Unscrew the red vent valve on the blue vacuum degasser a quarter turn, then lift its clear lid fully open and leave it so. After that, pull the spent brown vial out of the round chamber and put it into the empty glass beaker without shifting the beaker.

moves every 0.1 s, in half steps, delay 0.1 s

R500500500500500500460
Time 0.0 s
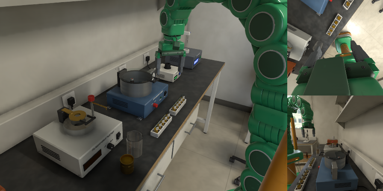C529 R528585456500600499597500526094e556498398

R501506507503496500460
R502516520506490500460
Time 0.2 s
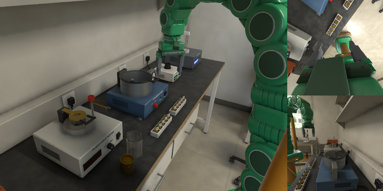C529 R528585457500600500596500527072e556498398

R504528535508482503468
R506542550515474505500
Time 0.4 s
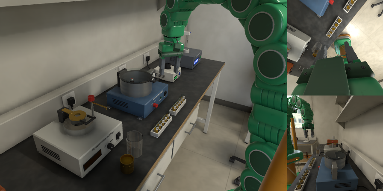C529 R528588461499600503594500533054e556499400

R506556567523466506500
R504566576525460506500
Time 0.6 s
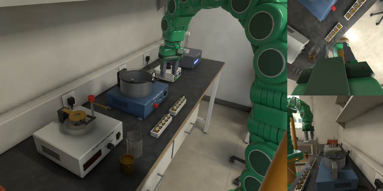C529 R529595468496599510590499545040e558502404

R501576576527456508500
R499584568528454509500
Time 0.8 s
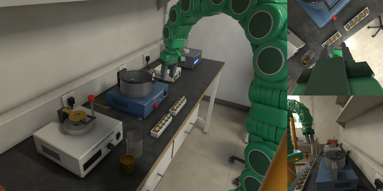C529 R529601475492598516583498555040e559504407

R492586561530454508500
R489588552530456508500
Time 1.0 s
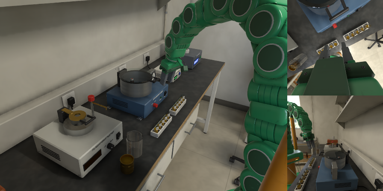C529 R528611482486596523573494568040e563510413

R489580541525462506500
R490564530521468505500
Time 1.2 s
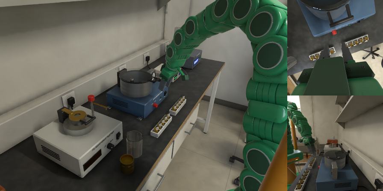C529 R527620487479593529561489578040e567516418

R491546520515476505500
R496526513510486504500
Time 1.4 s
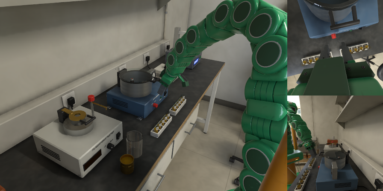C529 R525628490473590533551484585040e571523424

R497510508506494503500
hold
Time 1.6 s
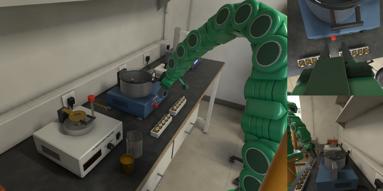C529 R525630491471589534549483586040e573525425

R500500500
hold
R500500500500500500495
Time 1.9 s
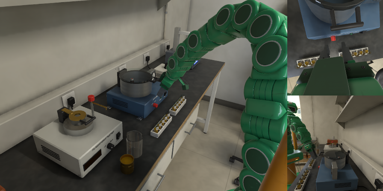C529 R525630491471589534549483586040e573525425

R499510501503500497500
R497528503507500496500
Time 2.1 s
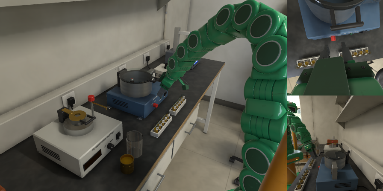C529 R525630491471589535549483586035e571525425

R494550503510500496500
R490568504513500493500
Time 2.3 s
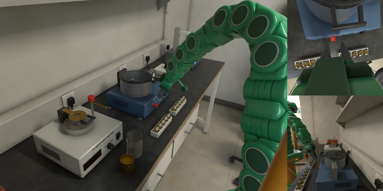C529 R525634492472588538548479585035e568528426

R489570505513500490500
R491558508510500493500
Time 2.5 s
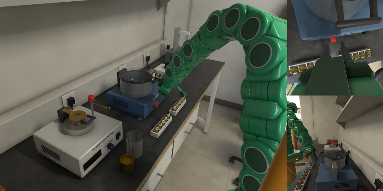C529 R523642492475587542548474584035e560532427

R493546510506500497500
R491538511504500499500
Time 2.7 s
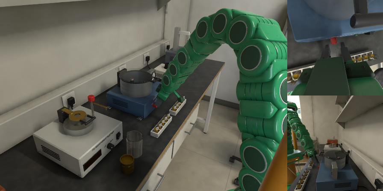C529 R523647493477587544547470583035e558534428

R493532513
R496526510
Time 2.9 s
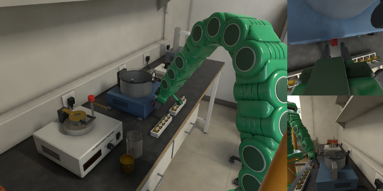C529 R521652495477586546547469583035e554538431

R497516506
hold
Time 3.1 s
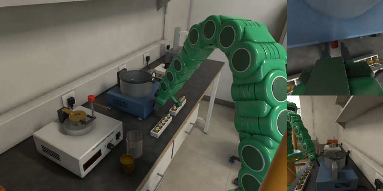C529 R521654496477586546547469583035e553540432

R500500500500500500479
hold
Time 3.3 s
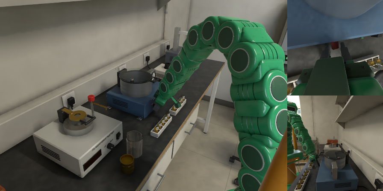C529 R521655496477586546547469583034e553540432

hold
hold
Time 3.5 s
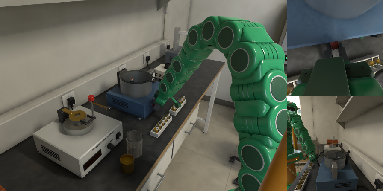C529 R521655496477586546547469582022e553540432

hold
R499500499491500505500
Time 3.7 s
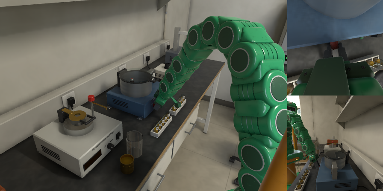C529 R521655496477586546547469582022e553540432

R497500497480500511500
R499500496474500516500
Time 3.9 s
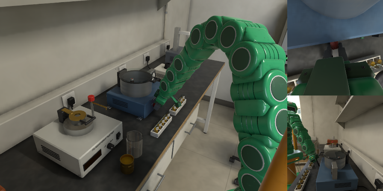C529 R521655496475588541548474584022e556540434

R499500496470500521500e584522541
R499500496470500521500e574530537
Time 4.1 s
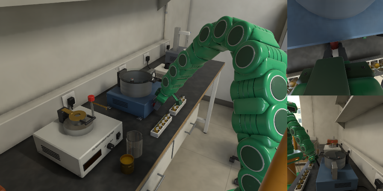C529 R521655496468590528549491587022e569543441

R500500497469500519500
R500500497469500519500
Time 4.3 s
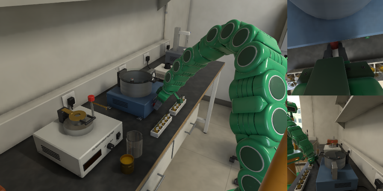C529 R520655495461591516549505587022e576547445

R500502497470502521500
R499502496470502521500
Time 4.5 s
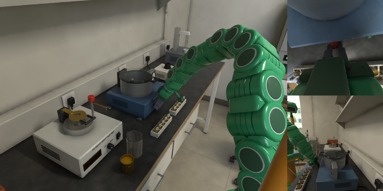C529 R520654495457590508548516586022e578549446

R497502497469500519500
R497502497469500519500
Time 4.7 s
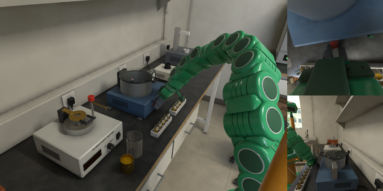C529 R520654494450586497547530583022e583554449

R496504499470502518500
R496504499469502519500
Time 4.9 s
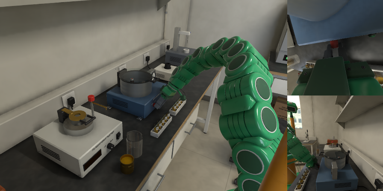C529 R521654494444581486544544578022e583559452

R493504498470502518500e485544536
R492506500476500515500e487536535
